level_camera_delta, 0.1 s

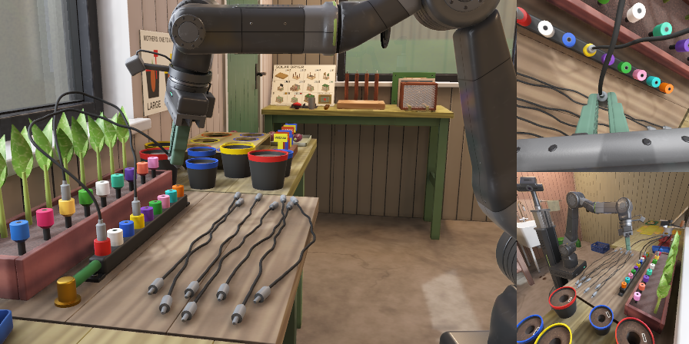R -140 161 852, -22 96 19, -31 -25 92, 12. Base. Camera 314, 0 22 98, 100 0 0

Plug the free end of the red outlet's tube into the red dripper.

R483482447489514524488 B500500500
